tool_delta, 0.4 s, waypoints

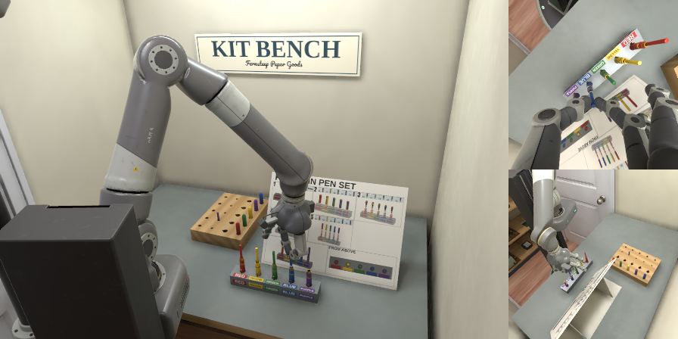R 57 726 904, -5 99 9, -43 -10 90, 2, tips 0 -14 175, 30 98 175, 0 11 177, -30 95 176. Base. Camera 875, -3 45 89, 100 6 0

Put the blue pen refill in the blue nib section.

R500498511500500500498t500507497m500488495r500500500 B500500500
